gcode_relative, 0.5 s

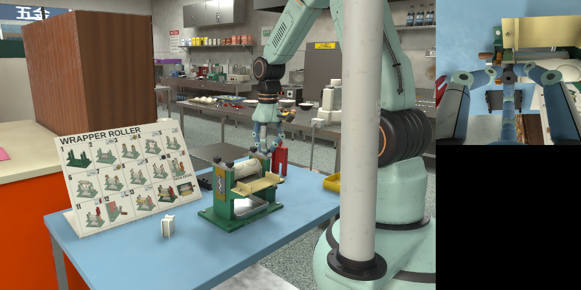R 386 -85 205, 0 0 -100, 51 86 0, 19, tips 0 -18 146, 17 7 146, -15 9 147. Base. Camera -286 672 501, 74 -61 -27, -64 -77 0

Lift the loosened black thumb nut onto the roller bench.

G91 G1 X-0.4 Y0.0 Z1.0 A0.2 B0.3 C18.7 S4.2
